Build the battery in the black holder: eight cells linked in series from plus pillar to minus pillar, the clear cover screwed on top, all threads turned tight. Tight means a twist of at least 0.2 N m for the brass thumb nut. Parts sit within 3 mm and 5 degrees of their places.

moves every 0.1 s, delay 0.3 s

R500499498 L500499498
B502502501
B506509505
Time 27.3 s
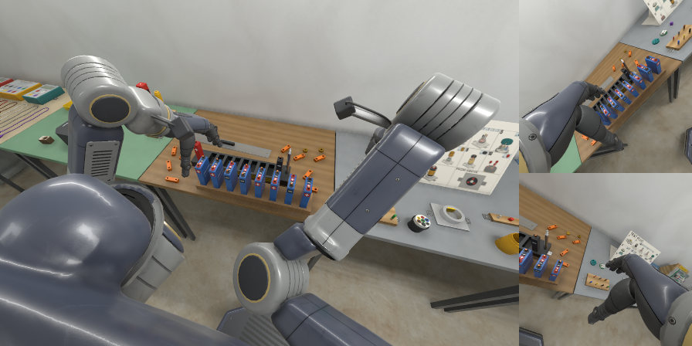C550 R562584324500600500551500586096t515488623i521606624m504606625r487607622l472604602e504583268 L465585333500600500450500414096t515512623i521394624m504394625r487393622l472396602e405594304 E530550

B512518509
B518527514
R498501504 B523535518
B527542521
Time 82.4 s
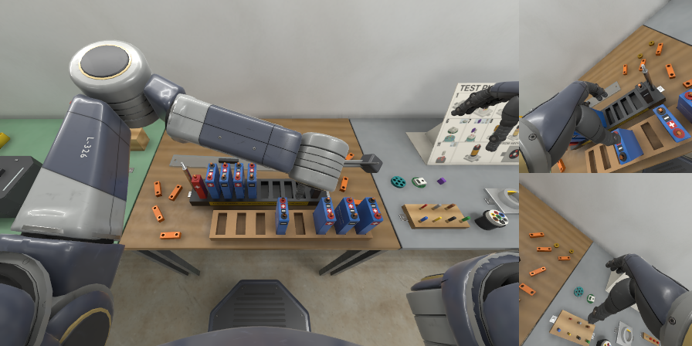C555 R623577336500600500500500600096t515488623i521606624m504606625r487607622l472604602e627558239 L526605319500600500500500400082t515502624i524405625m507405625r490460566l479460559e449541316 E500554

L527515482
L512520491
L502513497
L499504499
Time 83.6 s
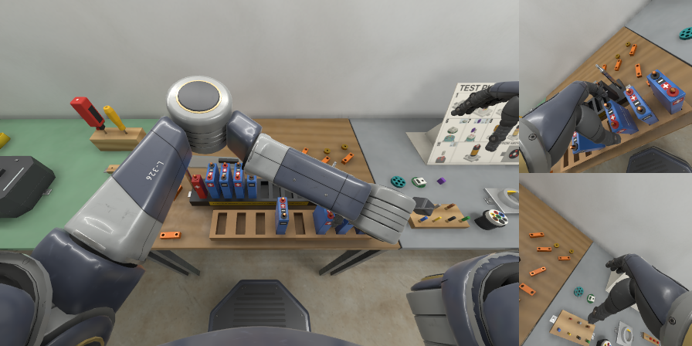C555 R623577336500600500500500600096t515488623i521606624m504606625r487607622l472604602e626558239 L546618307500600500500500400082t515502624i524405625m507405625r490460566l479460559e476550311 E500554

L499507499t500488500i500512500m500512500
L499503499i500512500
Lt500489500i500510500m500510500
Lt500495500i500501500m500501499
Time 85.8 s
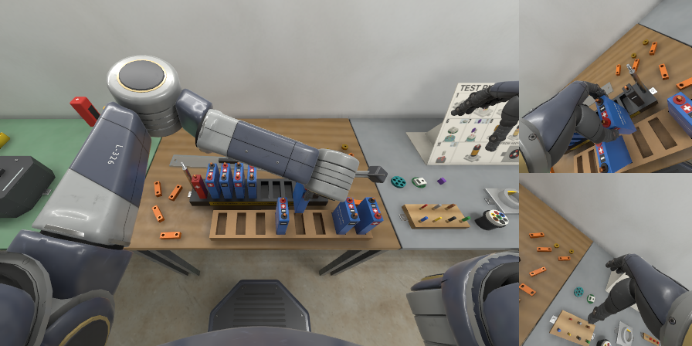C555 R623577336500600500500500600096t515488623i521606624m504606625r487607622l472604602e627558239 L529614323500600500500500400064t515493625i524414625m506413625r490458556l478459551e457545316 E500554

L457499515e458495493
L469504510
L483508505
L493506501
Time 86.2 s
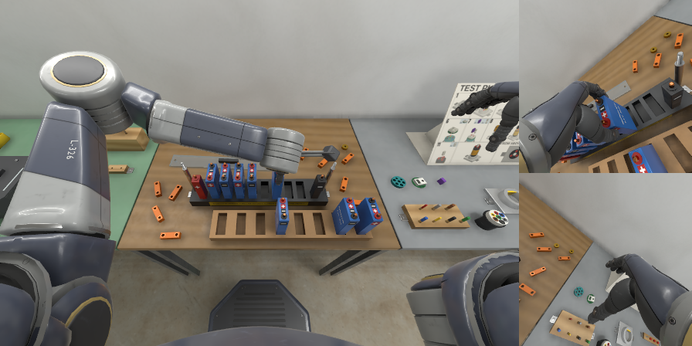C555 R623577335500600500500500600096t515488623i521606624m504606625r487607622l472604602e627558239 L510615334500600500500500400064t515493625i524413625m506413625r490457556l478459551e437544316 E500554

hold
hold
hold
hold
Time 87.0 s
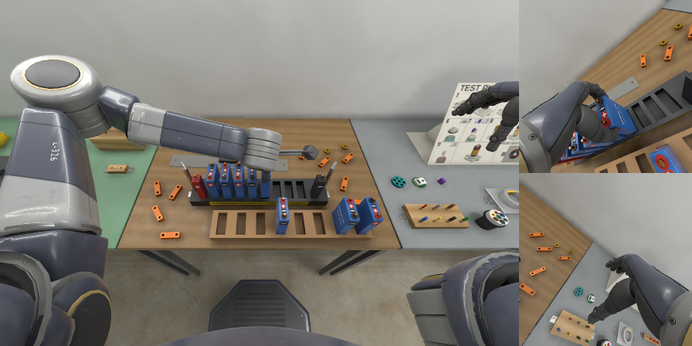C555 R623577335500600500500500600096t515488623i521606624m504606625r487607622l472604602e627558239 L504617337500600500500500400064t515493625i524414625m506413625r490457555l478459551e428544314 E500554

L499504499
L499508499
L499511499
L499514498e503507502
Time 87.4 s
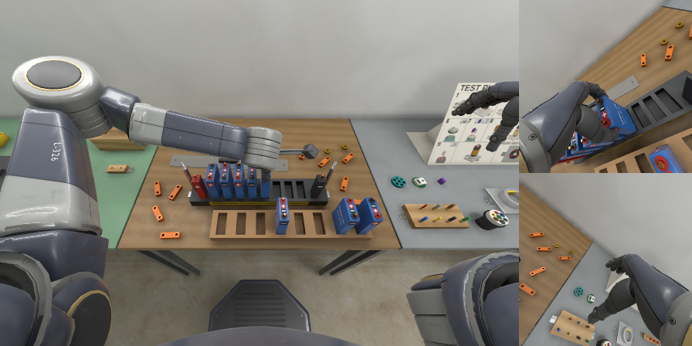C555 R623577336500600500500500600096t515488623i521606624m504606625r487607622l472604602e627558239 L504618337500600499501499400064t515493625i524414625m506413625r490457555l478459551e428545314 E500554

L499513498e502508502
L499507498e502505501
L499501499e501500500
hold
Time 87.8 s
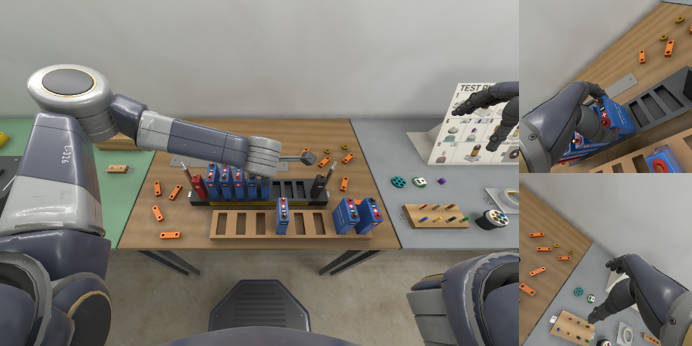C555 R623577336500600500500500600096t515488623i521606624m504606625r487607622l472604602e627558239 L504624337500600499501499400064t515493625i524413625m506413625r490457555l478459551e429548315 E500554

hold
L499499499t501479498i499511499m500511498
Lt500493500i500504500m500504500
Lt500501500i500499500m500499500
Lt500502500i500497500m500497500
Lt500502500i500496500m500496500
L499497499t500503500i500496500m500496500
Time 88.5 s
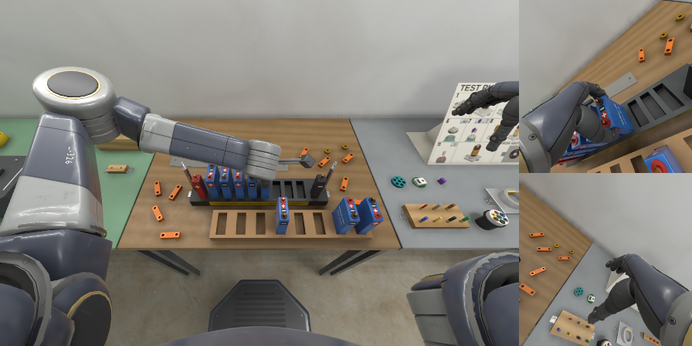C555 R623577336500600500500500600096t515488623i521606624m504606625r487607622l472604602e627558239 L504625337500600499501499400066t515494624i524413625m506413625r490457555l478459551e429549315 E500554

L499487499t500507500i500494500m500494500r500501504l500500503
L499476498t500506500l500501503
L502465497t500503500r500502507l501502506e499480496
L508460495r500501503l501501504e504478497
L521467488r500500502l500500503e518485501
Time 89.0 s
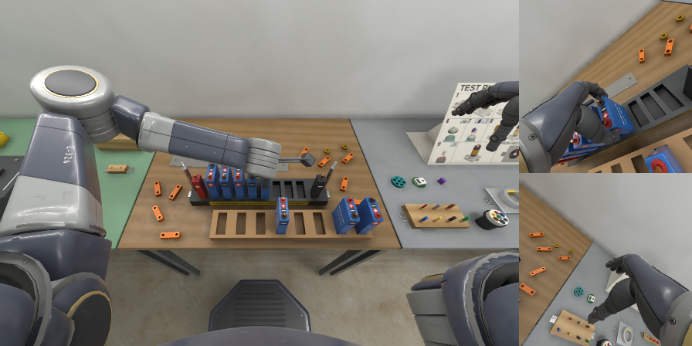C555 R623577336500600500500500600096t515488623i521606624m504606625r487607622l472604602e627558239 L504623337500600499501499400076t514499625i524408625m507408625r490458556l478459551e429548315 E500554

L534480481t501500500r500500502l500500502e536491504
L541490477
L543495477501500500500
L542499476r500500502l501500501
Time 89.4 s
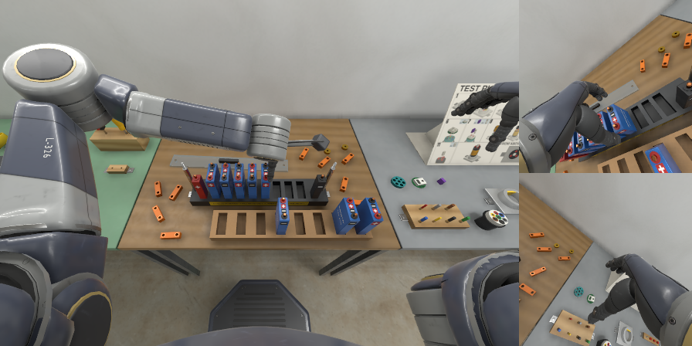C555 R623577336500600500500500600096t515488623i521606624m504606625r487607622l472604602e627558239 L509609335500600499501499400082t514502624i524405625m507405625r490459562l478460557e432540314 E500554

L541501476e547503497
L541502476r500500502e546504494
L542502476e546506491
L543502477l500501501e545507488
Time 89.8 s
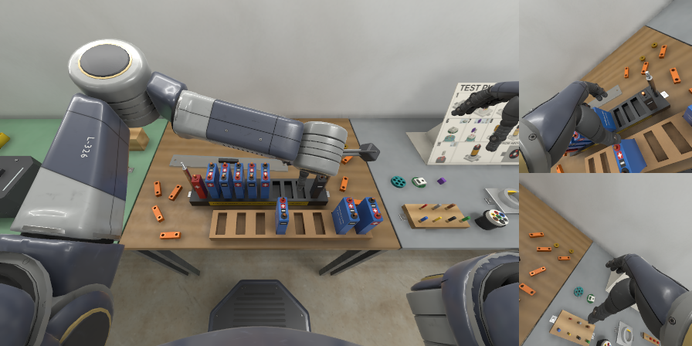C555 R623577336500600500500500600096t515488623i521606624m504606625r487607622l472604602e626558239 L527606325500600500501500400082t515502625i524405625m507405625r490459564l478460558e452541316 E500554

L542502477e544509485
L541504477500501500500e542509482
L537507479e538509481
L523513486e525511487
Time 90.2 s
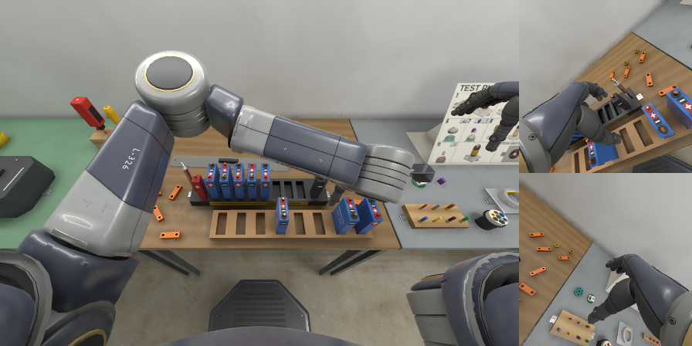C555 R623577336500600500500500600096t515488623i521606624m504606625r487607622l472604602e626558239 L546607315500600500501500400082t515502624i524405625m507405625r490459566l479461559e472543312 E500554

L509518494e511513495
L501513498e505507498
Le500502500
hold
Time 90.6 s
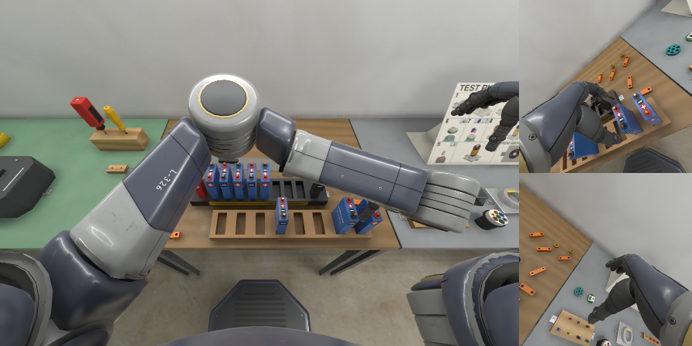C555 R623577336500600500500500600096t515488623i521606624m504606625r487607622l472604602e626558240 L561611307499600500500500400082t515502624i524405625m507405625r490459566l479461560e487547305 E500554

hold
L499507499
L499516499501500499500
L498521500
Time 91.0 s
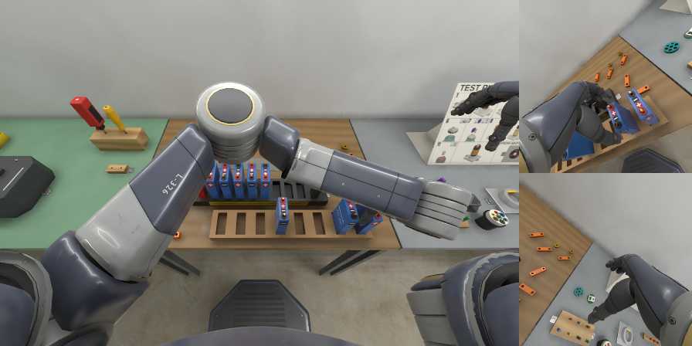C555 R623577336500600500500500600096t515488623i521606624m504606625r487607622l472604602e626558239 L562614307500600500500500400082t515502624i524405625m507405625r490459566l479461560e489549304 E500554

L498522500
L499518499e502508499
L499513498t500496500i500505500m500504500
L499507499t500488500i500513500m500512500
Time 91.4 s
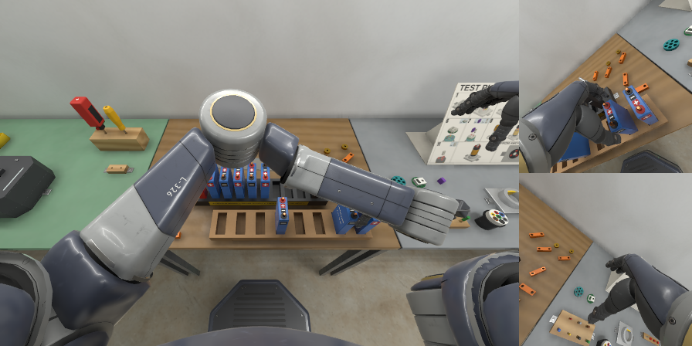C555 R623577336500600500500500600096t515488623i521606624m504606625r487607622l472604602e626558240 L562620307500600500500500400082t515502624i524405625m507405625r490459566l479461560e489552305 E500554

L499503499i500513500m500512500
Lt500489500i500505500m500510500
Lt500496500m500501499
Lt500485500i499507500m500506499r500500498l500499498
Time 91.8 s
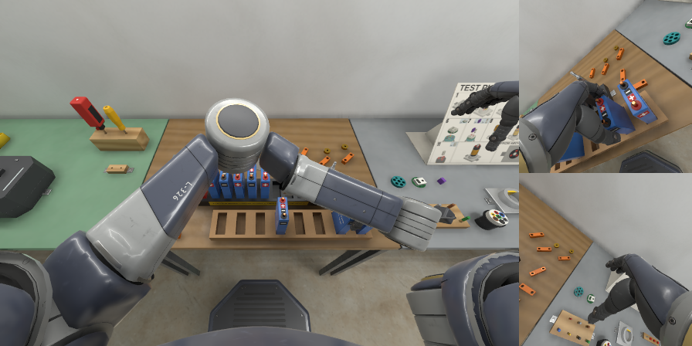C555 R623577336500600500500500600096t515488623i521606624m504606625r487607622l472604602e626558239 L562626307500600500500500400073t515498625i524411625m507409625r490459566l479461560e489555304 E500554

Lt501475498i499513500m499511498r500500497l501500497
L499500499t501472497i499515499m499514498l501500497
Lt502472497i499517499m499515498r500500497l501500497
Lr500500497
Li499516499l500500498
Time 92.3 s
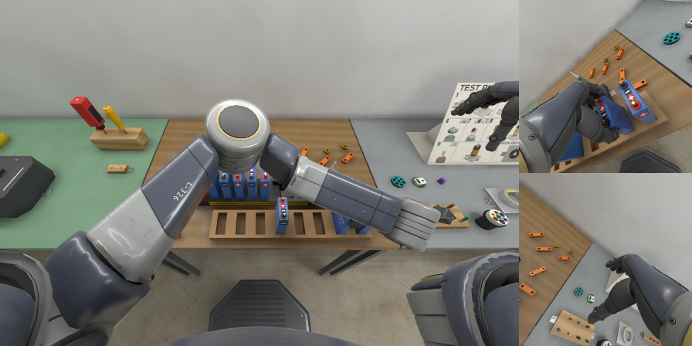C555 R623577336500600500500500600096t515488623i521606624m504606625r487607622l472604602e626558239 L562626307500600500500500400065t515493625i524413625m506413625r490459564l479461558e490555304 E500554

L499498499r499500497l500500498
L499487499
L498475499r500499497l500499498
L493466501e493481503
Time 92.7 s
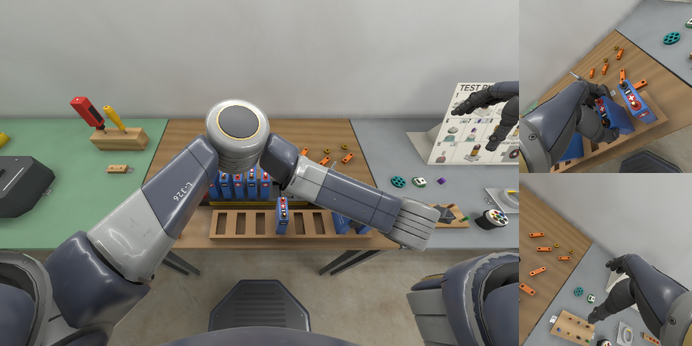C555 R623577336500600500500500600096t515488623i521606624m504606625r487607622l472604602e626558239 L562626307500600500500500400064t515493625i524414625m506414625r491460561l479461555e490555304 E500554

L486465503e487479506
L471476508t501471496r499499498l500499498e474483513
L458491511e463490518
L452499514e458494518
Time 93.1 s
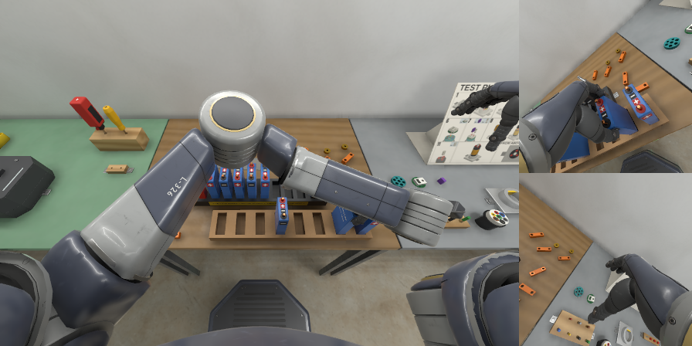C555 R623577336500600500500500600096t515488623i521606624m504606625r487607622l472604602e626558239 L560618307500600500500500400064t516494625i524414625m506414626r490459558l479460553e487551305 E500554

L453499516r500498499l500499499e457494515
L458499522e458496512
L463499529e458496509
L467500534e460496506
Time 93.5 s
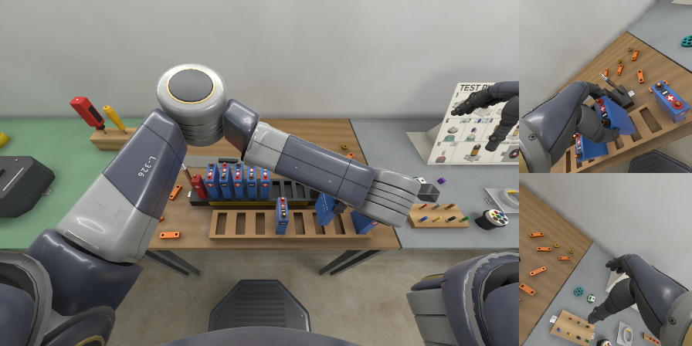C555 R623577336500600500500500600096t515488623i521606624m504606625r487607622l472604602e626558239 L545613312501600501500501400064t515493625i524414625m506414626r490458556l478459551e473545312 E500554

L467500536e462497503
L466499532e462497501
L466500526e464498499
L475504516500500500500e476502499
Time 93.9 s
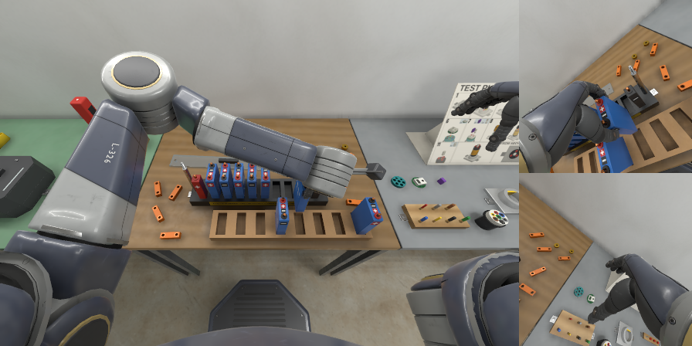C555 R623577336500600500500500600096t515488623i521606624m504606625r487607622l472604602e626558239 L529614324501600500500500400064t515493625i524414625m506414626r490457556l478458550e454544316 E500554

L486508507e488505500
L495506501e498502500
hold
hold
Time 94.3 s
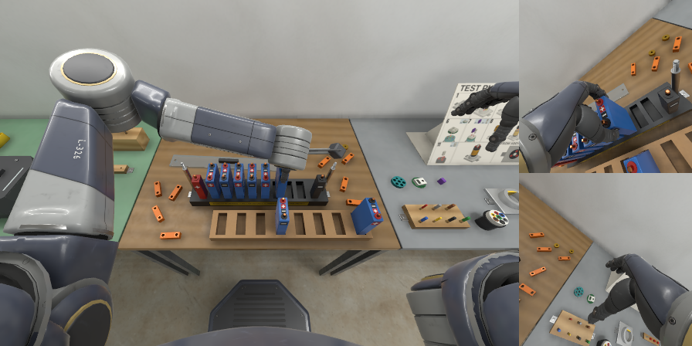C555 R623577335500600500500500600096t515488623i521606624m504606625r487607622l472604602e627558239 L516615336500600500500500400064t515493625i524414625m506414626r490457556l478458550e440543316 E500554

hold
L498498499
hold
hold
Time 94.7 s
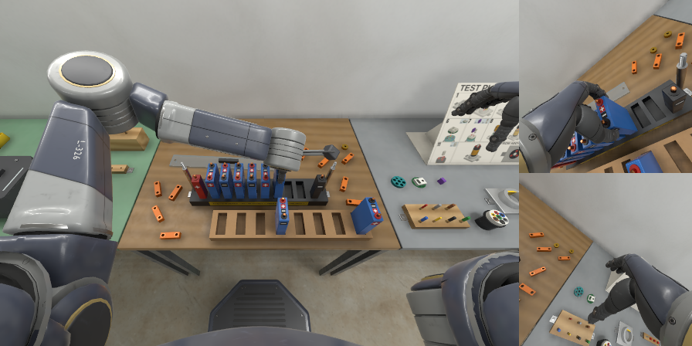C555 R623577335500600500500500600096t515488623i521606624m504606625r487607622l472604602e626558239 L514617337500600500500500400064t515493625i524414625m506414626r490457556l478458550e439544316 E500554

L498497500
hold
hold
L499500499
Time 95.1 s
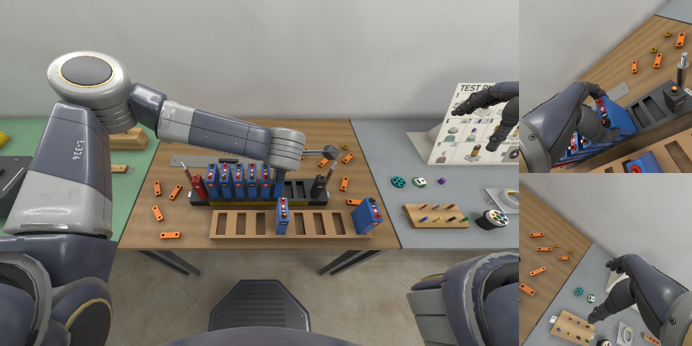C555 R623577335500600500500500600096t515488623i521606624m504606625r487607622l472604602e627558239 L514618337500600500500500400064t515493625i524414625m506414626r490457556l478458550e439544316 E500554

L499503499
L499507499
L499510499
L499513498
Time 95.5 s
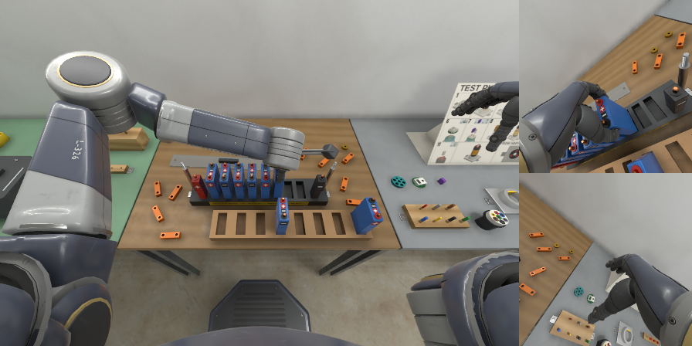C555 R623577335500600500500500600096t515488623i521606624m504606625r487607622l472604602e627558239 L514617337500600500500500400064t515493625i524414625m506414626r490457556l478458550e438544316 E500554

L499513499
L499509499
L499503499
hold
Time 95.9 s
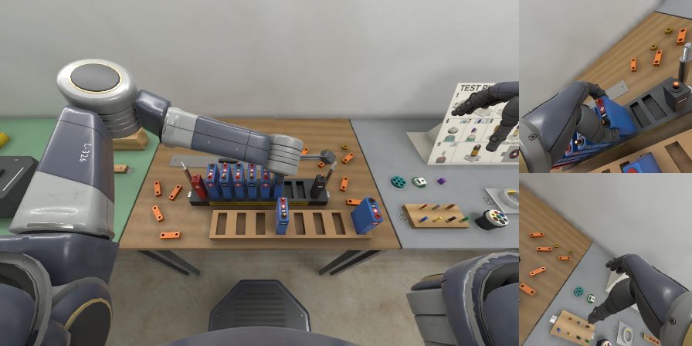C555 R623577336500600500500500600096t515488623i521606624m504606625r487607622l472604602e627558239 L514623337500600500500500400064t515493625i524414625m506414626r490457556l478458550e439547317 E500554

hold
R509495499 L499499499t500485499i499508500m500507499
R520490499 Lt500501500i500501500m500501500
R528486499 Lt500501500i500498500m500498500
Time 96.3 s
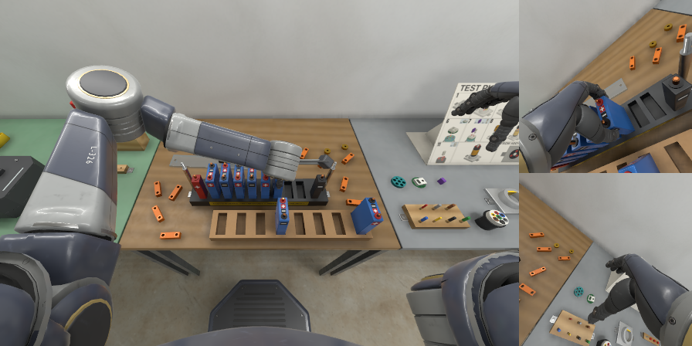C555 R623577335500600500500500600096t515488623i521606624m504606625r487607622l472604602e627558239 L514626337500600500500500400064t515493625i524414625m506414626r490457556l478458550e439549317 E500554

R532484498 Lt500502500i500497500m500497500
R528486499e499490506 Lt500502500i500496500m500496500
R520490499 L498497499t500506500i500492500m500492500r500501502l500501501e502496499
R510493499 L498486498t500506500r500504504l501502505e499490499
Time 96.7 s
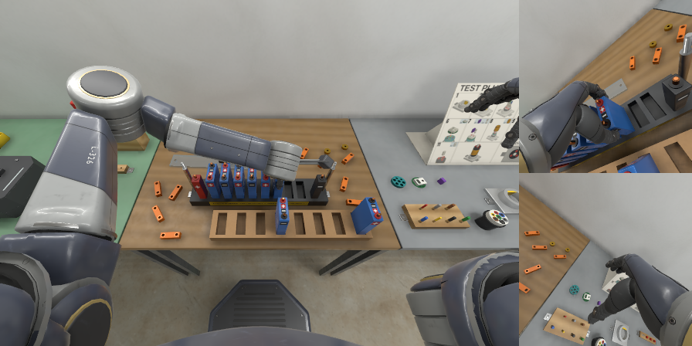C555 R631574336500600500500500600096t515488623i521606624m504606625r487607622l472604602e627557241 L514626338500600500500500400068t515496624i523414625m506413626r490457556l478458550e439549317 E500554

L500473498t500503500r500501505l500501504e498484498
L504463496r500501503l501502504e500482497
L511458493r500499504l501501504e508480496
L526467486l501501504e524485498
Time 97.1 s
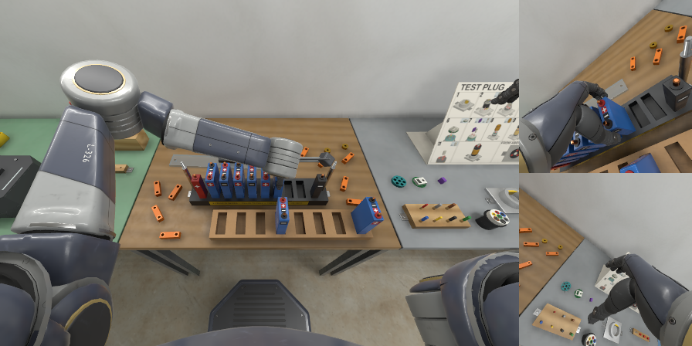C555 R641569336500600500500500600096t515488623i521606624m504606625r487607622l472604602e626552243 L514623337500600500500500400081t515502624i524406626m506406626r490458557l478459552e439547317 E500554

R500499499 L539480480r500499503l500500503e540493499
R500499499 L545490477r500500502l500500502e548500498
L546495476e549504496
L546498476r500501501e549507493
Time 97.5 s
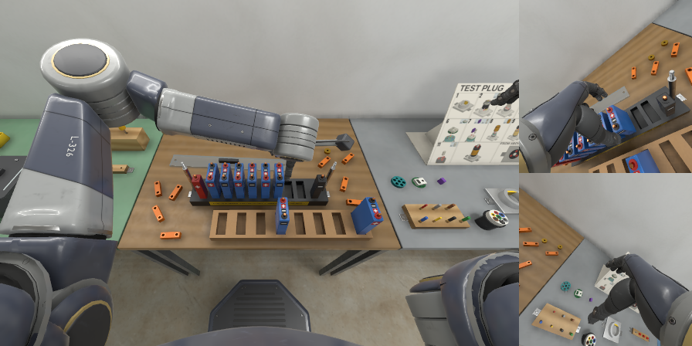C555 R641570336500600500500500600096t515488623i521606624m504606625r487607622l472604602e627553243 L520608335500600500500500400083t515502624i523405625m506405626r490459563l479461558e443540316 E500554

L545499476r500501501e549507489
L545499476e549507485
L546499476r500501501e548507481
L546500477e547508477
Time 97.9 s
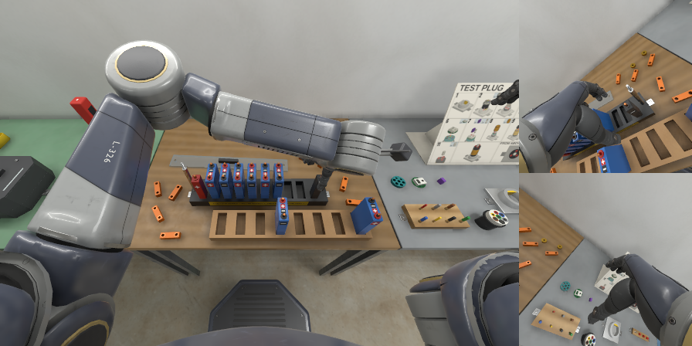C555 R641570336500600500500500600096t515488623i521606624m504606625r487607622l472604602e626553243 L540605325500600500500500400082t515502624i523405625m506405626r490459565l478461559e464540314 E500554

L546502477e545510474
L544506477e543512471
L539512479e538513470
L523519487e525515480
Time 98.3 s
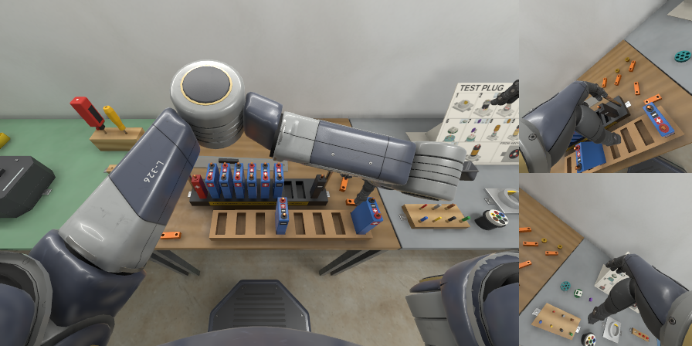C555 R641570336500600500500500600096t515488623i521606624m504606625r487607622l472604602e626553243 L561605315500600500500500400082t515502624i523405625m506405626r490460566l479461559e485543306 E500554

L506522496
L498515500
hold
hold
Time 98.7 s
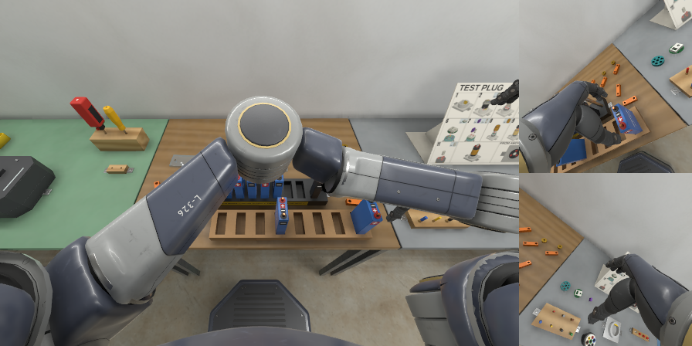C555 R641570336500600500500500600096t515488623i521606624m504606625r487607622l472604602e626553243 L577610307499600500500500400082t515502624i523405625m506405626r490460566l479461559e500549295 E500554

hold
hold
hold
L499507499
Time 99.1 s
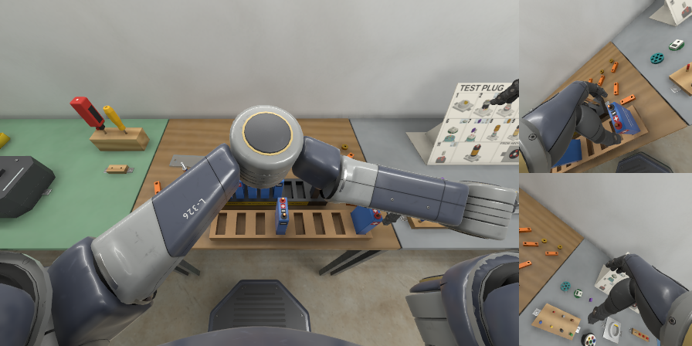C555 R641570336500600500500500600096t515488623i521606624m504606625r487607622l472604602e626553243 L577614307500600500500500400082t515502624i523405625m506405626r490460566l479461559e500551295 E500554

L499516500
L499521499
L499522499
L498518499
